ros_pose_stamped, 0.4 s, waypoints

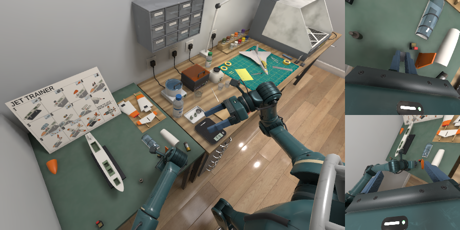R 430 -145 1107, 48 70 -53, 56 -71 -43, 110. L 533 11 820, 44 2 -90, 17 -98 6, 14. Base. Camera 289 208 1582, 42 -46 -78, -72 -70 2
right_pose: {position: {x: 0.4296, y: -0.1449, z: 1.1070}, orientation: {x: -0.854, y: -0.189, z: -0.357, w: 0.329}}
right_gripper: {position: 0.1100}
left_pose: {position: {x: 0.5332, y: 0.0108, z: 0.8196}, orientation: {x: 0.970, y: 0.091, z: 0.226, w: 0.008}}
left_gripper: {position: 0.0137}
base: {forward: 0.0000, left: 0.0000, turn_left: 0.000}

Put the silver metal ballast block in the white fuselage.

right_pose: {position: {x: 0.4295, y: -0.1448, z: 1.1071}, orientation: {x: -0.854, y: -0.189, z: -0.357, w: 0.329}}
left_pose: {position: {x: 0.5591, y: 0.0986, z: 0.9138}, orientation: {x: 0.978, y: 0.031, z: 0.205, w: 0.037}}
left_gripper: {position: 0.0000}
